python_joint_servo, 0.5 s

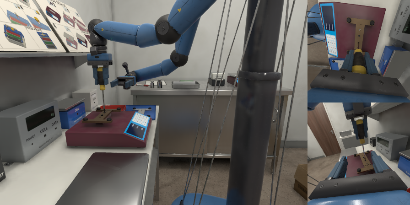R joints 38 8 67 83 -103 74, 473 -252 210, 40 91 -6, 91 -40 0, 70. L joints -36 40 61 0 -101 -73, 549 -130 244, 0 0 -100, 95 -32 0, 31. Torso joints 831. Base. Camera 463 740 363, -16 -96 -25, -99 17 -1
right.servo_j([0.670, 0.144, 1.170, 1.444, -1.800, 1.290])
right.gripper.move(0.070)
left.servo_j([-0.634, 0.706, 1.059, 0.002, -1.762, -1.266])
left.gripper.move(0.031)
torso.move(0.831)
base.move(0.000, 0.000, 0.000)

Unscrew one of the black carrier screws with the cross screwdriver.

right.servo_j([0.669, 0.146, 1.166, 1.444, -1.799, 1.290])
left.servo_j([-0.637, 0.701, 1.048, 0.001, -1.747, -0.531])
left.gripper.move(0.000)
